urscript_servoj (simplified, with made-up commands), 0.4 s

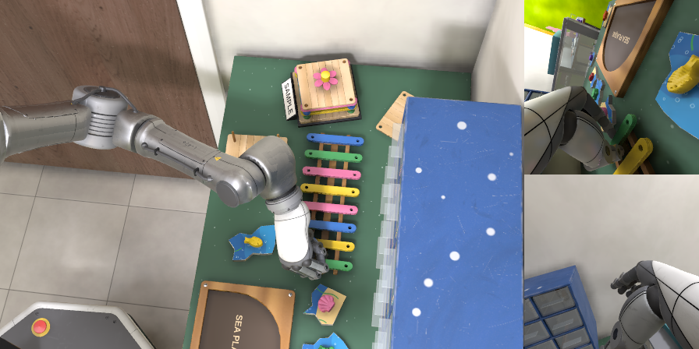R joints 68 59 -43 136 -144 90 -51, 580 -92 397, 53 58 -63, 81 -56 17, 104, tips 9 -10 133, 25 112 135, 7 113 135, -11 113 131. L joints 14 37 -18 107 63 -62 -77, 620 249 23, 56 -2 -83, 4 100 0, 4, tips 16 -35 135, 17 -63 135, 7 -47 79, -11 -43 71. Torso joints 708. Base. Camera 649 -185 1348, -10 41 -90, 99 9 -7
right: servoj([1.1924, 1.0324, -0.7574, 2.3734, -2.5151, 1.5738, -0.8946])
right: rq_move(0)
right: set_thumb([0.009, -0.010, 0.133])
right: set_index([0.025, 0.112, 0.135])
right: set_middle([0.007, 0.113, 0.135])
right: set_ring([-0.011, 0.113, 0.131])
left: servoj([0.2486, 0.6438, -0.3196, 1.8720, 1.0940, -1.0769, -1.3376])
left: rq_move(246)
left: set_thumb([0.016, -0.035, 0.135])
left: set_index([0.017, -0.063, 0.135])
left: set_middle([0.007, -0.047, 0.079])
left: set_ring([-0.011, -0.043, 0.071])
set_torso([0.708])
set_base([0.000, 0.000, 0.0000])

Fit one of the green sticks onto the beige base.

left: servoj([0.2544, 0.6643, -0.2988, 1.9416, 1.0677, -1.1104, -1.2423])
left: rq_move(255)
left: set_thumb([0.017, -0.045, 0.132])
left: set_index([0.019, -0.055, 0.133])
left: set_middle([0.007, -0.047, 0.074])
left: set_ring([-0.011, -0.044, 0.066])
set_base([0.000, 0.000, -0.0004])
